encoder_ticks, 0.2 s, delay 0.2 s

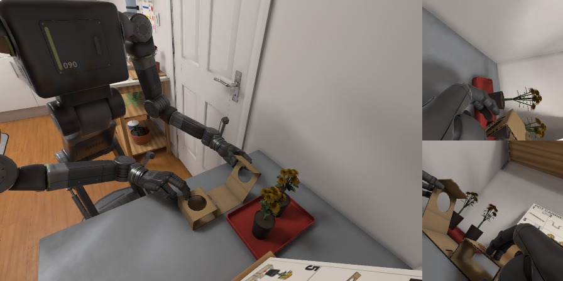R joints 38 19 -96 86 120 66 -67, 461 39 818, 75 22 -62, 59 18 78, 36, tips 15 21 124, 23 72 126, 6 72 125, -10 41 66, -21 39 60. L joints 1 8 10 79 115 -26 9, 531 259 871, 66 -70 28, -75 -54 39, 33, tips 15 -23 124, 24 -71 126, 6 -71 125, -10 -41 66, -21 -39 59. Torso joints 355. Base. Camera 775 -229 1339, -51 64 -58, 75 66 6
2477,2260,955,3029,3409,2793,1284,36,15,21,124,23,72,126,6,72,125,-10,41,66,-21,39,60,2062,2133,2164,2943,3353,1748,2153,33,15,-23,124,24,-71,126,6,-71,125,-10,-41,66,-21,-39,59,355,0,0,2048

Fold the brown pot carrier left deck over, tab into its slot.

2474,2260,953,3021,3421,2785,1285,21,15,21,124,23,70,125,6,53,118,-10,41,66,-21,39,60,2063,2134,2163,2943,3353,1749,2154,18,15,-32,124,24,-61,126,6,-63,125,-10,-41,66,-21,-39,59,354,0,0,2048
